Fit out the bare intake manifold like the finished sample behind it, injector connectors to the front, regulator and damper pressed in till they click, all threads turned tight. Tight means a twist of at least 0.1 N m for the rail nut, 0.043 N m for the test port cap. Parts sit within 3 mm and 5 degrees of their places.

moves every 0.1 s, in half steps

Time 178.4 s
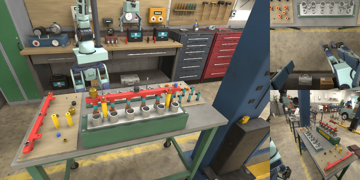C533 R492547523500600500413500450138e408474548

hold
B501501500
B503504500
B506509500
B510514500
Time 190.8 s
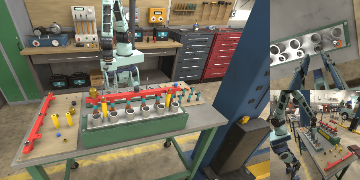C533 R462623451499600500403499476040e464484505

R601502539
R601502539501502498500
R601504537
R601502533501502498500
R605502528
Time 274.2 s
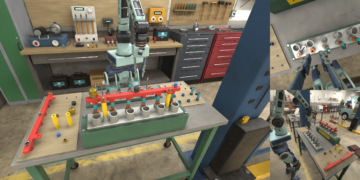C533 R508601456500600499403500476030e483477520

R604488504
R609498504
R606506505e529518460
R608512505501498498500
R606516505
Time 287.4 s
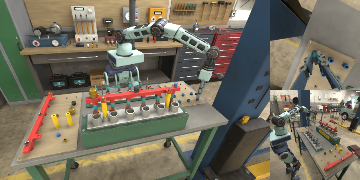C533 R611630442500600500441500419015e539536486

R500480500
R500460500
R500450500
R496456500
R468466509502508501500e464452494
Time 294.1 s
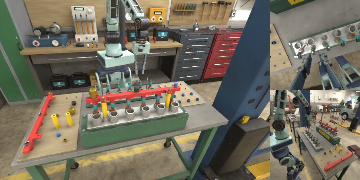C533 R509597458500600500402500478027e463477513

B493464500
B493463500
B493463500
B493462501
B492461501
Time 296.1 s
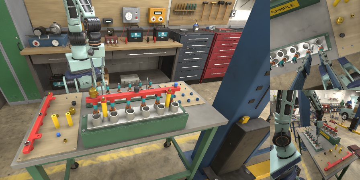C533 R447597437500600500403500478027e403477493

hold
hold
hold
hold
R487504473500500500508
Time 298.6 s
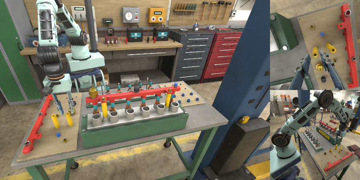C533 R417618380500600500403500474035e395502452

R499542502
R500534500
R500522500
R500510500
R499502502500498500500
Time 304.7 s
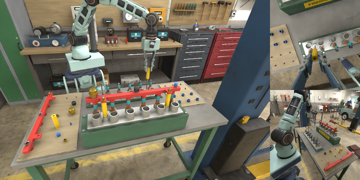C533 R523590455501600501404501474019e443497481

R500518500
R500538500
R500554500
R498560499
R500560500
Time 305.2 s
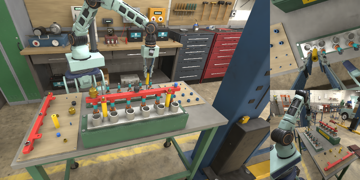C533 R523603455501600501403501474019e445499479

R500558500
R500546500
R499534502
R499520502
R500512500
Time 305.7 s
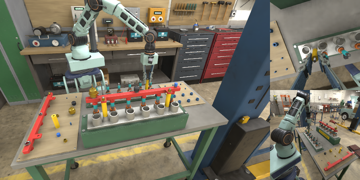C533 R523613455501600500404501474019e448503477

R500512500
R500512500502500501512
hold
hold
hold
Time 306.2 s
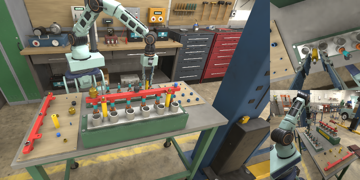C533 R523615455500600501403501474032e449504477

R500500500
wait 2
R500484500
R500466500
R500458500
R498458499500500500504
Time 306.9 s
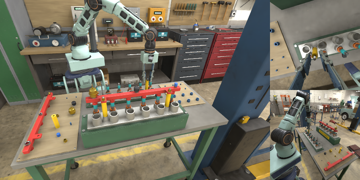C533 R523609455501600501404501474032e447502478

R485444489
R467430476e457468500
R439444460
R420468448
R410488439
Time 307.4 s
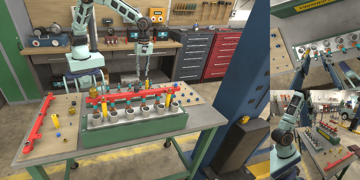C533 R513595448501600501404501474036e435493478

R410500439
R408508439
R408508439
R412508440
R408510439499500502500
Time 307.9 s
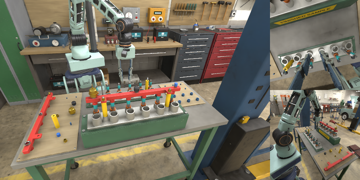C533 R485596430501600501404501474036e421488476

R410510439
R408510439e457496484
R410510441
R408510439
R408510439
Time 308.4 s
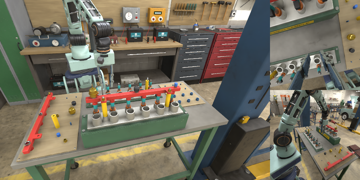C533 R462599415501600501404501474036e410487472

R410510441
R408510439
R410508439
R408508439
R408510439
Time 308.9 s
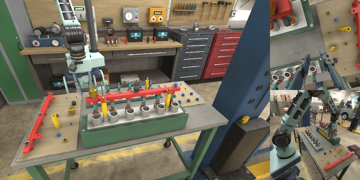C533 R435601397501600501404501474036e401490466

R408510439
R412510440
R408510439e461526469
R411512442e461528469
R425524450e469530470
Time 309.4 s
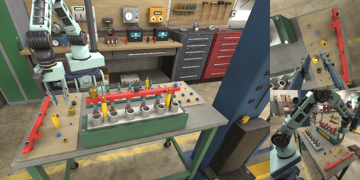C533 R409604381501600501404501474036e391497457

R442536461e478532469
R470540479e489524478
R490536494e496514488
R500520500497500501500e500506496
hold
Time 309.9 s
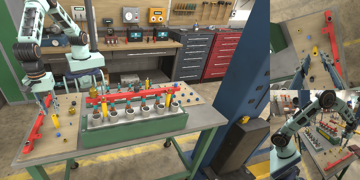C533 R401613376501600500403501474036e388503452

hold
hold
R500520500
R500536500
R500544500
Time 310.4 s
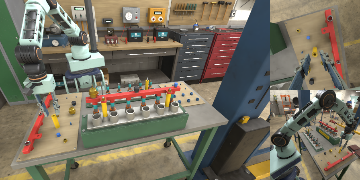C533 R401617376500600500404500474036e388504450

R500542500
R499534502
R500522500
R500510500
hold
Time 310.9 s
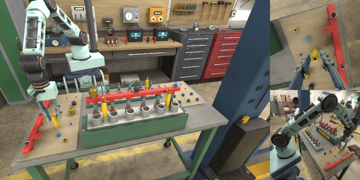C533 R401625376500600500404500474036e388507448

hold
R500500500499500502464
R500500500
R500500500500500500500
hold
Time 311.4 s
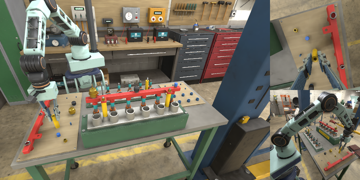C533 R401625376500600500403500474020e388507448

hold
hold
hold
hold
R500480500
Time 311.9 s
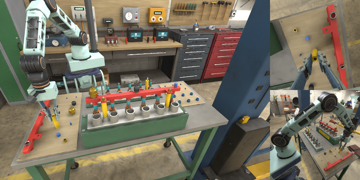C533 R401624376500600500403500474019e388507448

R500460500
R500452500
R505454504
R523456529
R543456554
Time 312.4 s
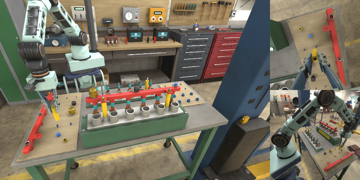C533 R403613378500600500403500474019e389501453

R557456571
R565458579
R563462578
R565462579
R564462580e514464555
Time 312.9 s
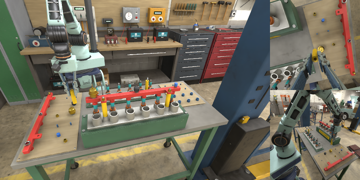C533 R420602398500600499404499474019e396487470

R564460580
R564460580
R566462581
R564462580
R563462578
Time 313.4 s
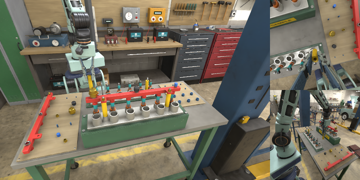C533 R438591421499600499404499474019e400478487

R559464572
R548472561
R535492540
R519510523
R508512508
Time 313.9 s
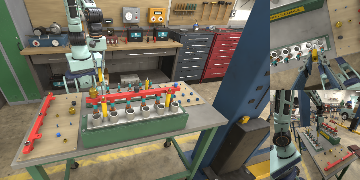C533 R450587435499600500404499474019e403476496

hold
hold
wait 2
R497500501
R496502500
R497506501
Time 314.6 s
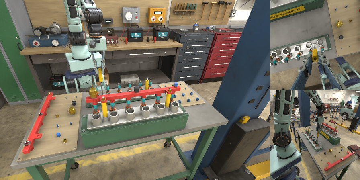C533 R450587435500600500404500474019e402476495

R500508500
R500510500
R499510502
R499510502
R500508500
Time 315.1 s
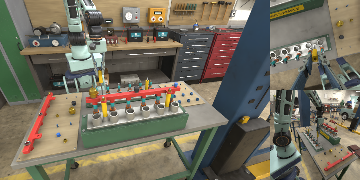C533 R450590435500600500404500474019e403476494

hold
hold
hold
R500518500
R500540500
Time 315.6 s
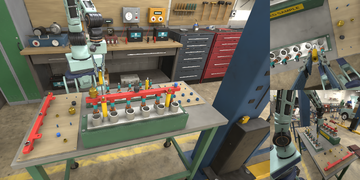C533 R450593435499600500404500474019e403477493

R500556500
R500560500
R500560500
R499558502
R499546502
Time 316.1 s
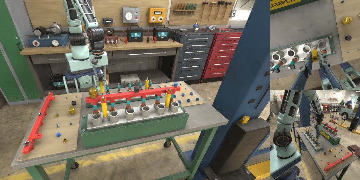C533 R450608435499600500404500474019e406480484

R500532500500500500500
R500520500
R500514500
R500512500
R500510500500500500512
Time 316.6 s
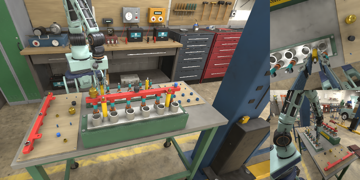C533 R450614435499600501403500474019e408482480

R498506499
hold
hold
hold
hold
R500484500
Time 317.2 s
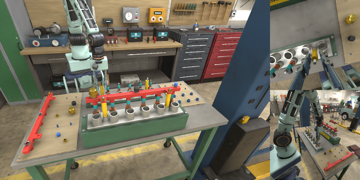C533 R449615435499600501404499474032e408483479

R500466500
R500458500
R498458499500500500508
R487446490
R470434479
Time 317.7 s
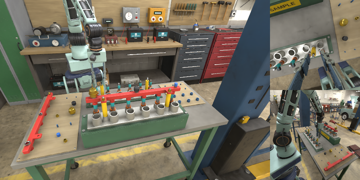C533 R448603434499600500404499474038e405479487

R445448465
R425472452
R413498443e471502486
R412514445500502500500e471508471
R416524446
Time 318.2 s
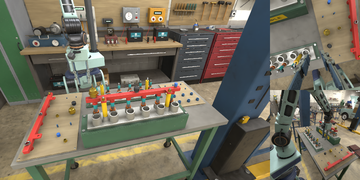C533 R426598420500600500403500474040e397478487

R415526448
R412528446
R414528445
R416528446
R414528445
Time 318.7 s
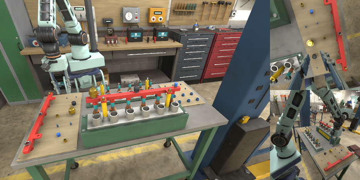C533 R405605407500600501403500474040e390483476

R414528445
R414528445
R416528446
R419528449
R432538459
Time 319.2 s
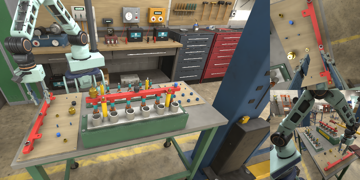C533 R379613392500600501403500474040e381492464

R452548469
R476544484
R493534495
R500518500
hold
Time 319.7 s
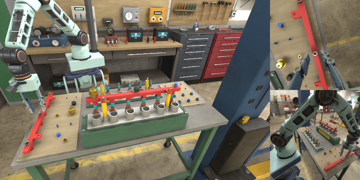C533 R374622389500600500403500475040e377499457

hold
hold
hold
R501520503
R501540503
R500548500e489524480
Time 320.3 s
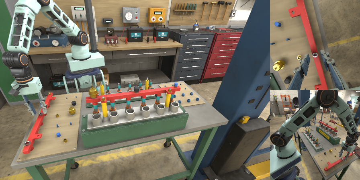C533 R374628389500600500403500474040e377500456

R499546502
R499536502
R500524500
R500512500
hold
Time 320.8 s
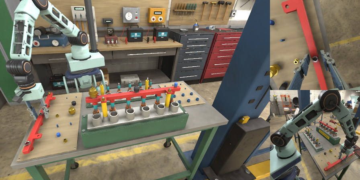C533 R374635389500600500403500475040e375505452

hold
R500500500500498500460
hold
R500500500500500500500
hold
hold
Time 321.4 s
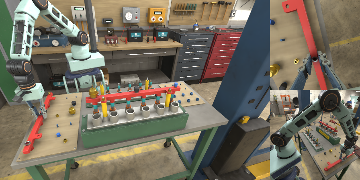C533 R374635389500600500403500474021e375505452

hold
hold
hold
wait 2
R500496500
R500490500
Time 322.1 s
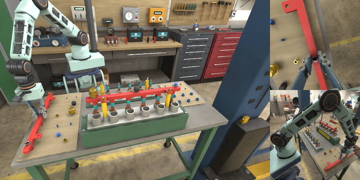C533 R374635389500600500403500474021e375505452

R500480500
R500472500
R500462500
R506452502500502500500
R528444516500514500500
